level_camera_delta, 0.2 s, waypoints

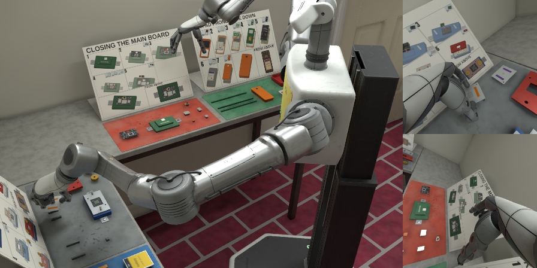R -41 856 1781, 0 100 0, -100 0 9, 104, tips 9 -10 133, 25 112 135, 7 113 135, -11 113 131. L -446 1040 1088, -3 98 18, 98 -1 21, 24, tips 15 -22 122, 17 -77 124, 7 -47 73, -11 -44 65. Base. Camera 1096, 1 58 81, 100 -1 0

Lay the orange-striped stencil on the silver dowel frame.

R500500500t500500500 L528479510499492501485t500497499i500503499m500500500r500500500
